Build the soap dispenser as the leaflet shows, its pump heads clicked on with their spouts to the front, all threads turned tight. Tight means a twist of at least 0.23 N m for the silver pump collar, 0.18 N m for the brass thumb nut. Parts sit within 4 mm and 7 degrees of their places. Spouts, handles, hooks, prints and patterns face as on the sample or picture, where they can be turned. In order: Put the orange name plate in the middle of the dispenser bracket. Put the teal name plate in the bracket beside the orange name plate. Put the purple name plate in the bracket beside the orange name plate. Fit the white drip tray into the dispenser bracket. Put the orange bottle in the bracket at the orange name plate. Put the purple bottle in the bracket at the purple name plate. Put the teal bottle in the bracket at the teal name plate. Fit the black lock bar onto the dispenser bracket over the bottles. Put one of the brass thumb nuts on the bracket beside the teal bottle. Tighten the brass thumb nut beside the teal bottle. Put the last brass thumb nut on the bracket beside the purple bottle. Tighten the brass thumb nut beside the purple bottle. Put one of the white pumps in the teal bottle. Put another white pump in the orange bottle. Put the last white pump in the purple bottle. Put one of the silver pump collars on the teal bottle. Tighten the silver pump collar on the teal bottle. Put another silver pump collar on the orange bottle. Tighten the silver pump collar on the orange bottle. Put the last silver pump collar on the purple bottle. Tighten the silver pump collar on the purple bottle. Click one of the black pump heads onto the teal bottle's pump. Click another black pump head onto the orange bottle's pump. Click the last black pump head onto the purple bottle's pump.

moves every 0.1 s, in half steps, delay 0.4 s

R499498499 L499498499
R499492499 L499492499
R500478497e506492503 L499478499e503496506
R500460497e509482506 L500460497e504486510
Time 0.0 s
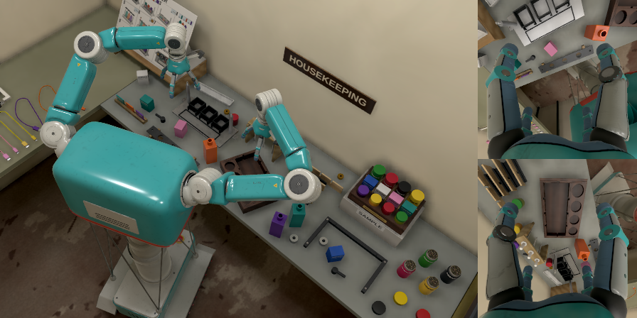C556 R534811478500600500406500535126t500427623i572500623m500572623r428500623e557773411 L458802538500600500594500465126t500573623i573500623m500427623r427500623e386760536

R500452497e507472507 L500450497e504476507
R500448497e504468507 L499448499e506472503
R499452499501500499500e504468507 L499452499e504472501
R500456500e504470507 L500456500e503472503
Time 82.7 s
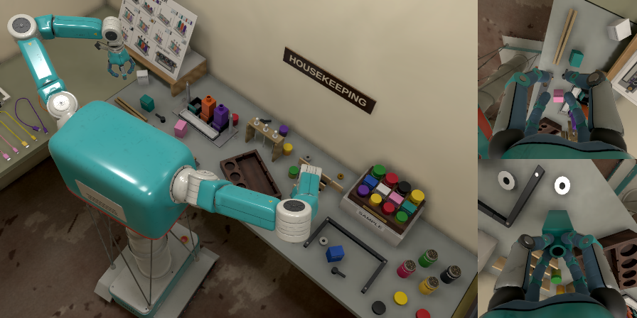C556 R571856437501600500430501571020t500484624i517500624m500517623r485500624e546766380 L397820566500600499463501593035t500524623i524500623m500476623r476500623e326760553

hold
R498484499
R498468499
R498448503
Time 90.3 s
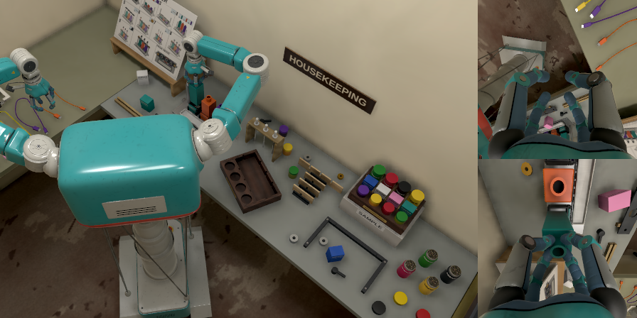C556 R469843578500600500400500494015t500486623i515500623m500515623r486500622e527782536 L332820523501600499412501547035t500524623i524500623m500476623r476500623e285761467

R499502498t501523485i465502473m503467475r530502477
R502508499498502501500t501523485i465502473m503467475r530502477
R502508499498504499500t501523485i466502473m504467475r530502477
R500508500t501523485i466502473m504467475r530502477
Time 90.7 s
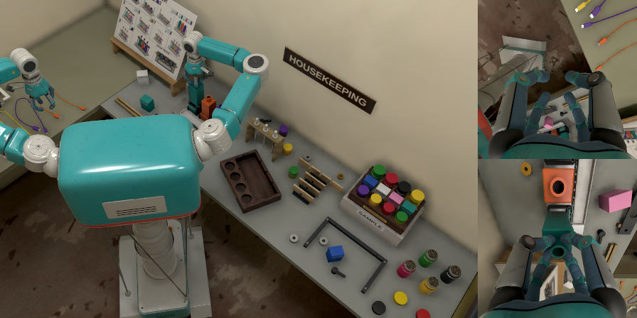C556 R469843578500600500400500494015t500487623i515500623m500515623r486500622e527782535 L332820523501600499412501547035t500524623i524500623m500476623r476500623e285761467

R499508498t501523485i465502473m504467475r530502477
R501508498t501523485i466502473m504467475r529502477
R501512498t501523485i466502474m504467476r529502478 L502498499
R502496499t501522485i466502474m504467477r529502478
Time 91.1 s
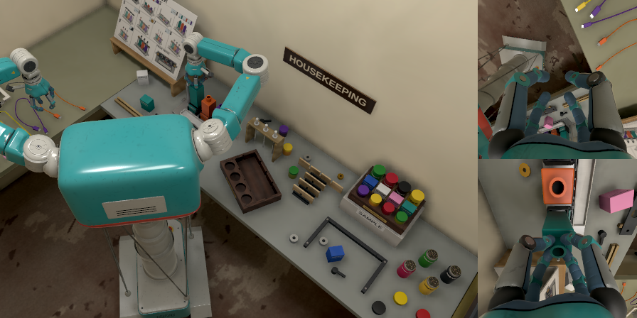C556 R469846578501600499400501496015t500487623i515500623m500515623r486500622e527783536 L332820523501600499412501547035t500524623i524500623m500476623r476500623e285761467

Rt501522485i466502474m504467477r529502478 L500498500
Rt501523485i466502474m504467476r529502478
Rt501522485i466502474m504466475r529502478
Rt501522485i466502473m504466475r529502478
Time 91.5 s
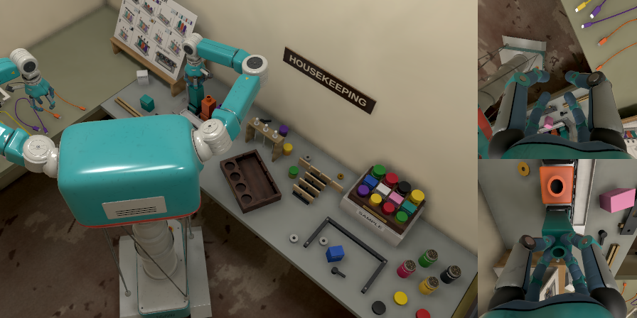C556 R469846578501600499400501495015t500487623i515500623m500515623r486500622e527783536 L332821523501600499412501547035t500524623i524500623m500476623r476500623e285761467

Rt501522485i466502473m504466475r529502478
R501500498t501522486i466502474m504467476r529502479
R501504498t501522486i466502474m504467476r529502479
R501510498t501522486i466502474m504467476r529502479
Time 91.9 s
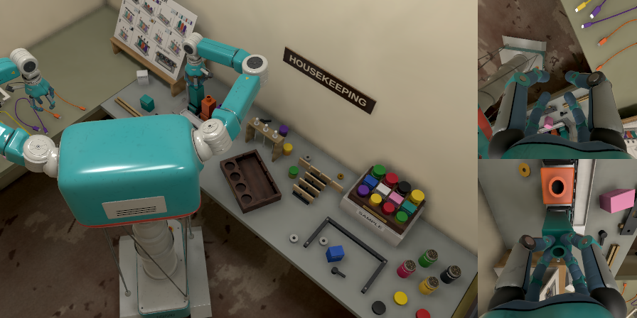C556 R469846578501600499400501495015t500487623i515500623m500515623r486500622e527783536 L332820523501600499412501547035t500524623i524500623m500476623r476500623e285761467

R502514499t501522486i466502474m504467476r529502479
R502498499t501522486i466502474m504467476r529502479
Rt501522486i466502474m504467476r529502479
Rt501522486i466502474m504466475r529502479
